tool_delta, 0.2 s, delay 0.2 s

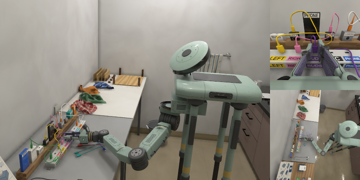R -405 854 1569, -99 11 12, 12 0 99, 16. Base. Camera 1734, 1 31 95, 100 -4 0

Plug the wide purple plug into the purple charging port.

R502501500500496499514 B500500500
